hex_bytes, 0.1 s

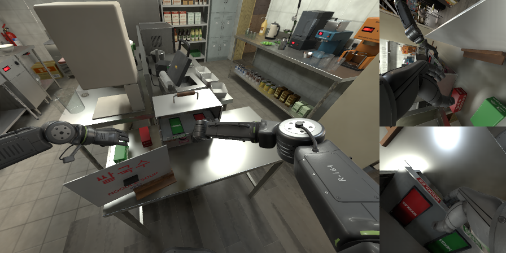R 37 529 512, -28 31 91, 21 94 -26, 42, tips 13 12 105, 18 67 105, 3 67 105, -11 67 102, -23 68 92. L -300 452 358, -8 87 48, -99 -2 -12, 50, tips 12 -8 105, 18 -70 106, 3 -70 106, -11 -70 102, -23 -72 92. Base. Camera 671, 0 70 72, 100 0 0

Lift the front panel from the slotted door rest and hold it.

7FD8287868008008007AE800800800800800800800800800800800800800800800800800800800800800621800800800800800800800800800800800800800800800800800800
